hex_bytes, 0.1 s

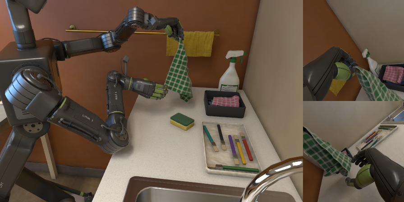R 46 426 976, 71 32 63, 66 1 -75, 49, tips 15 16 124, 21 79 125, 4 80 125, -13 79 122, -27 81 109. L 125 216 1019, 54 81 21, -71 58 -41, 0, tips 15 -44 123, 21 -56 125, 5 -46 123, -13 -48 121, -27 -49 109. Base. Camera 1483, 0 46 89, 100 0 0

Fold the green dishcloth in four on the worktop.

8108228337C880B810811800800800800800800800800800800800800800800800800800800800800800FFF800800800800800800800800800800800800800800800800800800
